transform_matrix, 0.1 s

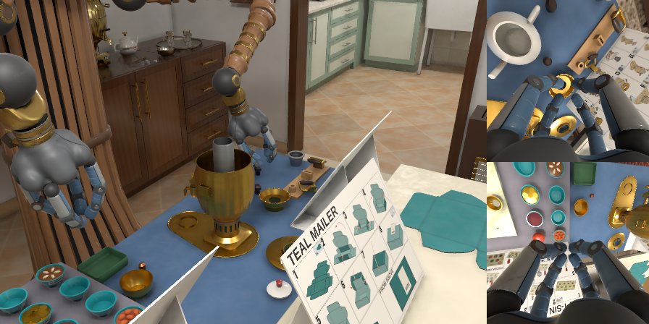R 632 -465 1041, 0 26 -97, 71 68 18, 13, tips 0 -16 179, 16 0 179, 0 16 179, -16 0 179. L 602 237 855, 26 29 -92, 2 95 30, 29, tips 0 24 179, 24 0 179, 0 -25 179, -24 -1 178. Base. Camera 1297 -897 1504, -50 74 -45, 83 55 -2
right matrix: -0.701 0.713 -0.002 0.632 0.689 0.678 0.257 -0.465 0.185 0.179 -0.966 1.041; gripper: 0.013; thumb: 0.000 -0.016 0.179; index: 0.016 0.000 0.179; middle: 0.000 0.016 0.179; ring: -0.016 0.000 0.179
left matrix: -0.966 0.018 0.259 0.602 0.095 0.953 0.289 0.237 -0.241 0.304 -0.922 0.855; gripper: 0.029; thumb: 0.000 0.024 0.179; index: 0.024 0.000 0.179; middle: 0.000 -0.025 0.179; ring: -0.024 -0.001 0.178
base: 0.000 0.000 0.000

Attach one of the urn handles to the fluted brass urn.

right matrix: -0.701 0.713 -0.002 0.632 0.688 0.678 0.257 -0.465 0.185 0.179 -0.966 1.041
left matrix: -0.958 0.086 0.274 0.638 0.171 0.937 0.305 0.267 -0.231 0.339 -0.912 0.829; gripper: 0.030; index: 0.025 0.000 0.179; middle: 0.000 -0.024 0.179
